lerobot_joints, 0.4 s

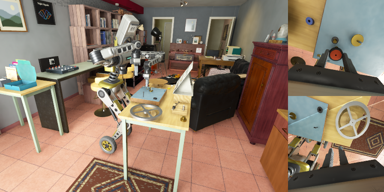R joints 125 70 -98 124 -66 103 22, 320 -270 295, 0 1 -100, 57 -82 0, 17. L joints 90 33 -103 134 -99 80 114, 270 87 98, 0 0 -100, 22 -98 0, 43. Torso joints 287. Base. Camera 837 -1321 581, -36 85 -37, 92 40 2
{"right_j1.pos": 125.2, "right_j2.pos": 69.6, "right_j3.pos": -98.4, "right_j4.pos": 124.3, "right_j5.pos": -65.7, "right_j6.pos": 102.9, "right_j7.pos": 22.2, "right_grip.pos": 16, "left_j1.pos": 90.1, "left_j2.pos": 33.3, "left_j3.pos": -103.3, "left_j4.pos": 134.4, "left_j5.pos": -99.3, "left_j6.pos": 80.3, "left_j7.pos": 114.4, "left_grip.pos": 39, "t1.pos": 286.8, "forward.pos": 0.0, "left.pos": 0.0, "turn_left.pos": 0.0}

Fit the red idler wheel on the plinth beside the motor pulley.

{"right_j1.pos": 125.2, "right_j2.pos": 69.6, "right_j3.pos": -98.4, "right_j4.pos": 124.3, "right_j5.pos": -65.7, "right_j6.pos": 102.9, "right_j7.pos": 22.2, "right_grip.pos": 16, "left_j1.pos": 88.6, "left_j2.pos": 33.2, "left_j3.pos": -104.6, "left_j4.pos": 132.7, "left_j5.pos": -101.5, "left_j6.pos": 79.4, "left_j7.pos": 113.3, "left_grip.pos": 29, "t1.pos": 286.8, "forward.pos": 0.0, "left.pos": 0.0, "turn_left.pos": 0.0}
